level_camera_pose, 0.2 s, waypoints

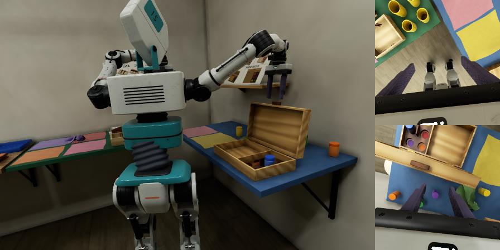R 466 131 1055, -12 99 -6, -49 0 87, 63. L -155 71 1314, 0 100 0, 100 0 -2, 128. Base. Camera 1234, -2 23 97, 100 8 0
R616533514488599494451500587063 L461518579500600500600500498128 B500500500

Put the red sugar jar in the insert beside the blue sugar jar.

R616533514488599493451500587063 B555498452
